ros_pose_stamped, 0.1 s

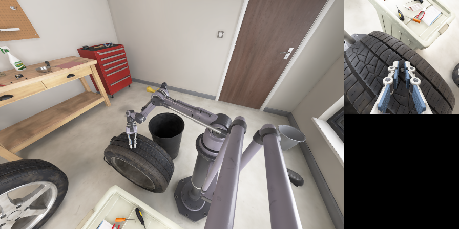R 513 76 676, -32 51 -80, 73 67 14, 13. Camera 37 403 1396, 33 -69 -64, -90 -43 0
pose: {position: {x: 0.5134, y: 0.0755, z: 0.6761}, orientation: {x: -0.359, y: -0.877, z: -0.188, w: 0.259}}
gripper: {position: 0.0130}

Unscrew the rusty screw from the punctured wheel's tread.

pose: {position: {x: 0.5130, y: 0.0764, z: 0.6761}, orientation: {x: -0.409, y: -0.846, z: -0.214, w: 0.265}}
